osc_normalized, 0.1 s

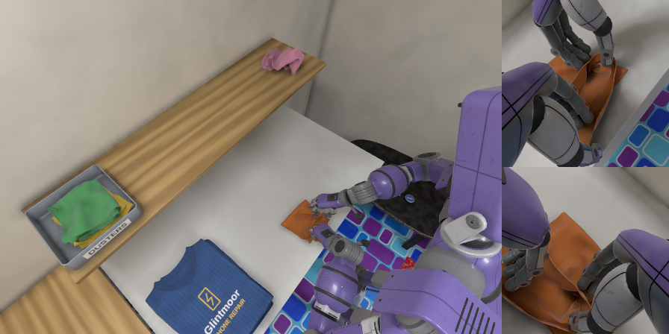R 369 -74 812, -3 8 -100, 92 40 0, 28, tips 15 25 124, 21 68 125, 4 68 125, -12 69 121. L 310 5 796, -3 -4 -100, -91 42 1, 26, tips 15 -26 124, 21 -68 125, 4 -67 125, -12 -68 122. Base. Camera 305 451 1826, 36 -42 -83, -76 -65 0

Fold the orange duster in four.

[0.000, 0.000, 0.000, 0.000, 0.000, 0.000, 0.41, 0.000, 0.000, 0.000, 0.000, 0.000, 0.000, 0.000, 0.000, 0.000, 0.000, 0.000, 0.000, 0.002, -0.001, -0.006, 0.000, 0.000, 0.000, 0.45, 0.000, 0.000, 0.000, 0.000, 0.000, 0.000, 0.000, 0.000, 0.000, 0.000, 0.000, 0.000, 0.000, 0.000, 0.000]
